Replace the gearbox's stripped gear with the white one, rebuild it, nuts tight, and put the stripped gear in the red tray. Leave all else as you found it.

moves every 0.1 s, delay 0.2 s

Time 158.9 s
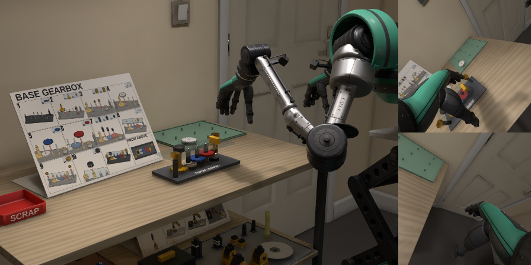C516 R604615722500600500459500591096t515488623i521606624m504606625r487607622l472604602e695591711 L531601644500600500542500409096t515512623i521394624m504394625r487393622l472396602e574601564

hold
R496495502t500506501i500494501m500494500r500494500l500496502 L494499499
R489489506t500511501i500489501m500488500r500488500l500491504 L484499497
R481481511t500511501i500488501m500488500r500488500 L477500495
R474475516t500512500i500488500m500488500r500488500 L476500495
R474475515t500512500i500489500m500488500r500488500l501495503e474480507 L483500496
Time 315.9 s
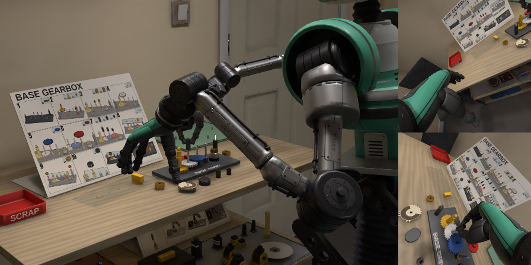C516 R492619643496600500400496506001t515536624i516560625m507545563r490543556l478542551e593561681 L475601525500600500580500440096t515512623i521394624m504394625r487393622l472396602e556600480

R500508500
R500516500
R500519499
R500517500
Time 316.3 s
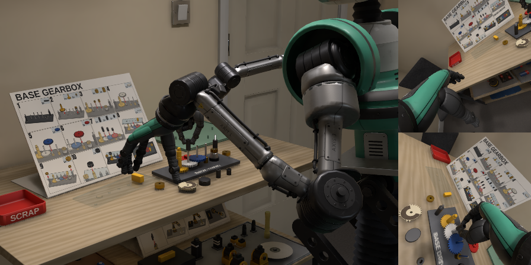C516 R492622642497600500400497506001t516536624i516560625m507545563r490543556l478542551e593563681 L475601525500600500580500440096t515512623i521394624m504394625r487393622l472396602e556600480

R501514500
R500510500t502509497i501491497
R500505499t500503499i500497499
Rt500499500i500501500
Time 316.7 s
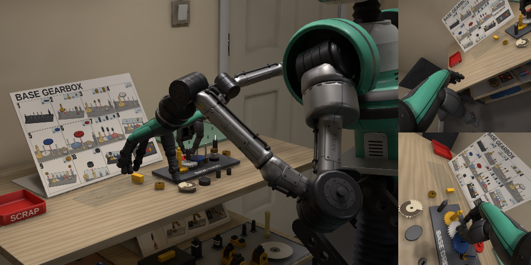C516 R492628642496600500400496506001t516536624i516560625m507545563r490543556l478542551e593566680 L475601525500600500580500440096t515512623i521394624m504394625r487393622l472396602e556600480

R501500500t500499500i500501500
Rt500498500i500502500
Rt500498500i500502500
Rt500496500i500503500
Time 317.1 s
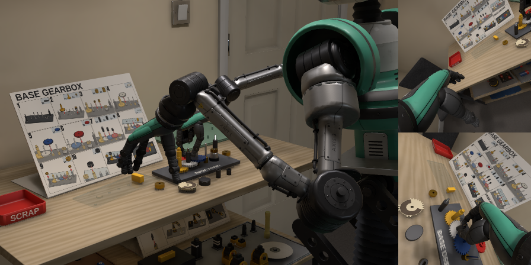C516 R492629642496600500400496506004t515535624i516562625m507545563r490543556l478542551e593566680 L475601525500600500580500440096t515512623i521394624m504394625r487393622l472396602e556600480

hold
Rt500496500m500498503r500498504l500498504
Rm500498507r500499503l500499503
R500498500t500498500m500498508r500498507l501498506
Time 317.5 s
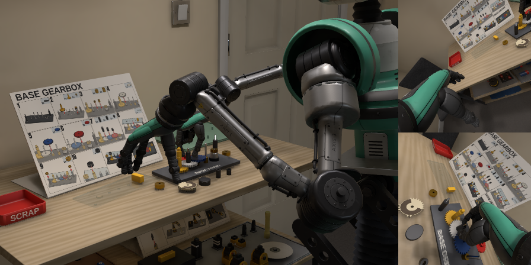C516 R492629642496600500400496506009t515531624i516565625m507544564r490543557l478541551e593566680 L475601525500600500580500440096t515512623i521394624m504394625r487393622l472396602e556600480

R500489500i499500500m500500504r500500504l501499503
R500480500t500498500i499501500m500500502r500500504l500500502e500488503
R503474498m500500502r500500502l500500502e501485505
R509474496r500500502l500499502
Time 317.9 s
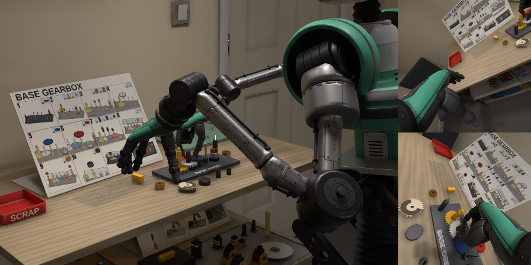C516 R492625642496600500400496506011t515529624i515566625m507543570r490541563l479539556e593564680 L475601525500600500580500440096t515512623i521394624m504394625r487393622l472396602e556600480

R523483488500498498500m500500502l501499503
R536492481500497498500t500499500m500501502r500500502
R542504477500496497500r500499501
R540513479500496497500r500499501e516503507
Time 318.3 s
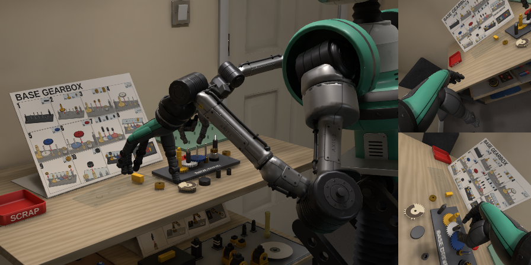C516 R498618639497600500400497505012t515527624i515567626m507542572r490541565l479539559e597561684 L475601525501600500580500440096t515512623i521394624m504394625r487393622l472396602e555600480

R528523485
R516529491
R507531496
R502527499
